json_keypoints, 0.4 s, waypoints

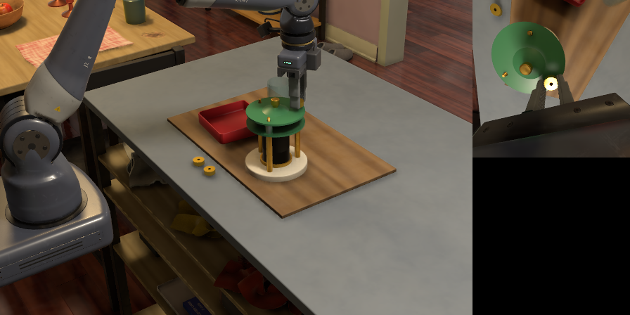R 579 -151 165, 0 0 -100, 83 56 0, 23. Base. Camera -214 -1224 842, 44 73 -52, 85 -53 -4
{"arm": {"points": [578.3, -150.2, 284.7, 560.9, -162.7, 164.6, 596.8, -138.7, 164.7]}, "base": [0.0, 0.0, 0.000]}

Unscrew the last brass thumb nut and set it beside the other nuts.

{"arm": {"points": [579.1, -150.8, 284.7, 573.8, -159.5, 164.7, 583.9, -142.0, 164.7]}, "base": [-0.4, 0.1, 0.000]}
